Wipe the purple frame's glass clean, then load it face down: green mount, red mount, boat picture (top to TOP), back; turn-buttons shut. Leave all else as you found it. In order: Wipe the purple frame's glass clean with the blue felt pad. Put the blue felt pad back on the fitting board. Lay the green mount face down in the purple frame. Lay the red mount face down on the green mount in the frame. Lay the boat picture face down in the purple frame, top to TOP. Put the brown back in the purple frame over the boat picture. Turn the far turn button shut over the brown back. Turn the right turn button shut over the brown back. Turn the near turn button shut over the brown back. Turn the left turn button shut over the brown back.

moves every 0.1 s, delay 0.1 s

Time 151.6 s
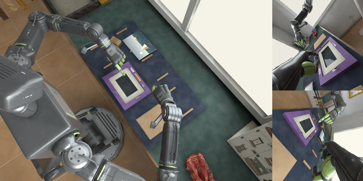C572 R526729320536587533435498576030t516516607i516578607m506543574r490540566l479539559e513683212 L469735364533595500443520579000t533422594i529390621m505460564r490463559l478463554e371697404

B500513558
B500511551
B500508537
B500504519
hold
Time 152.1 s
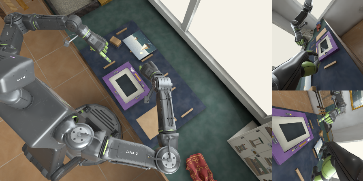C572 R511728348530587539422499562030t516516607i516578607m506543574r490540566l479539559e520683242 L448735381533594505429521567000t533422594i529390621m505460564r490463559l478463554e342697400

hold
hold
hold
hold
R499501507500501501500 L503501507499496501500
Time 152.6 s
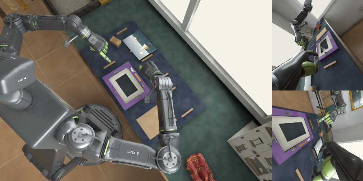C572 R512728347530587539422499563030t516516607i516578607m506543574r490540566l479539559e520683241 L449735380532594506429520567000t533422594i529390621m505460564r490463559l478463554e342697400

R500503513500502503500 L508502515497492501500
R502505518499502505500 L512503521496488502500
R502506523499503506500 L515503525495485502500
R502507526500503506500 L516503527495484503500
R502508528500504507500 L516502528495484503500
